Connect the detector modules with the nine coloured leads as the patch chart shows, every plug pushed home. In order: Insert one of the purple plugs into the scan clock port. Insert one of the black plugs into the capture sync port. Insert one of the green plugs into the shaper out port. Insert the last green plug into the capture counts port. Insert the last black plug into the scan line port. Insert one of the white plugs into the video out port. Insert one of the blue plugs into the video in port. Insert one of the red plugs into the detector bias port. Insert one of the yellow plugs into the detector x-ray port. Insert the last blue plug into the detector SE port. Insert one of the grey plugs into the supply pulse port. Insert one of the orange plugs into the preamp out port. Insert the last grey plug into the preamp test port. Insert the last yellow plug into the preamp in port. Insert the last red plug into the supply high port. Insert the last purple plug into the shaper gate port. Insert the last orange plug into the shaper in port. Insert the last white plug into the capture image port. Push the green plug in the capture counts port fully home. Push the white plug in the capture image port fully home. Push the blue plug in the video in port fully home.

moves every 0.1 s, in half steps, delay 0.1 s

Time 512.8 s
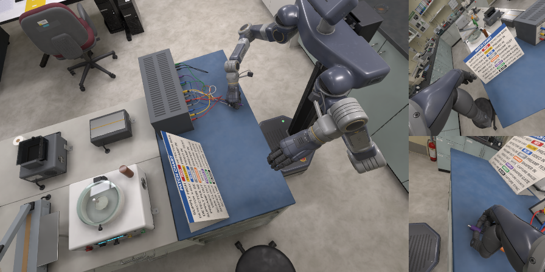C562 R515784446524597492472499404000t518535606i519556607m506543570r490540562l479540556e535741549 L546683325500600500596500526096t515512623i521394624m504394625r487393622l472396602e614695324

Rt502517490m500500497r500500497l500500498
hold
Rm500500497r500501498l500501498
hold
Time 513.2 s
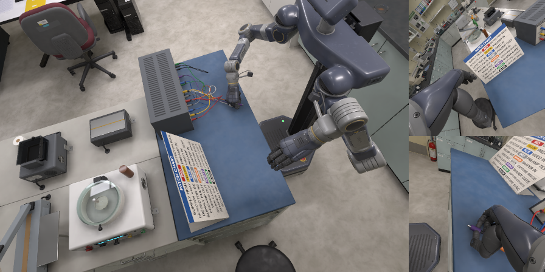C562 R515784446524597492472499404000t518536605i519556607m506543567r491540559l479540554e535741549 L546683325500600500596500526096t515512623i521394624m504394625r487393622l472396602e614695324

R501498502
R501488502m500501498r499501498l500501498e491488502
R499468504500502500500t502516491
R494444507500506500500t501512494i502489494m500501498
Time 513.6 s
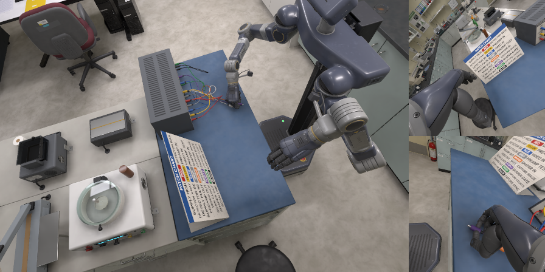C562 R515782446525597493472500404000t518536606i519556607m506544564r490541557l478541552e534740549 L546683325500600500596500526096t515512623i521394624m504394625r487393622l472396602e614695324

R486430515501516498500t500507496i501493496m500501498r500501499l500501499
R470428525502530499500m500501499r500502499
R457440534504546499500t501508496i501492496e504466524
R450462540505560497500t502510495i502490495e512474524
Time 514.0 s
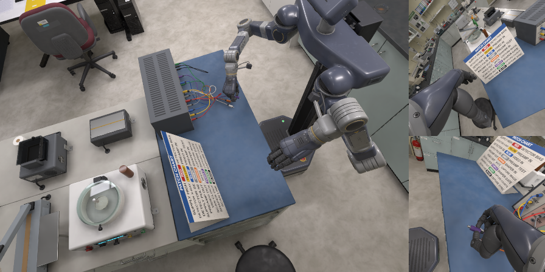C562 R510768450524597490456501410001t517535606i519556608m506545562r490543555l478542550e532734551 L546683325500600500596500526096t515512623i521394624m504394625r487393622l472396602e614695324

R447480543504568495500t502512493i502488493e517488519
R447488543504572495500t502514492i502487491e513496512
R452492545504572495500t502516491i502485490e509500507
R460494547503572497500t503518490i500484490e507504504
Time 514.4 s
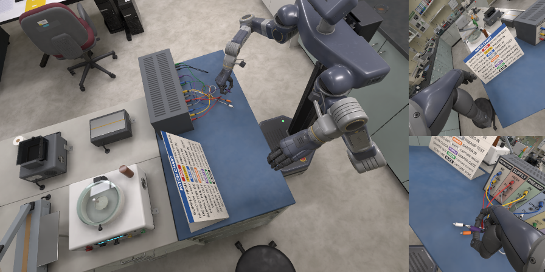C562 R498763459520596481417506444000t517535606i521555607m506545562r490543555l478542550e536731556 L546683325500600500596500526096t515512623i521394624m504394625r487393622l472396602e614695324

R470494548504574495500e502506501
R480494550502574494500e501506496
R488496553502572494500e498508493
R490496553502572494500e491508489
